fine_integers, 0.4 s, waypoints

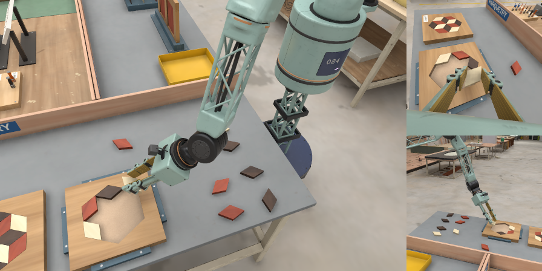R 365 -910 114, -31 -63 -72, -90 44 0, 46. Base. Camera 892 -891 928, -60 25 -76, 34 94 5
36458,-90978,11414,12901,-20668,5216,4559,0,0,0

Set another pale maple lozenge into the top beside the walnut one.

37211,-92133,11386,12191,-20975,5051,3593,-14,-2,-1
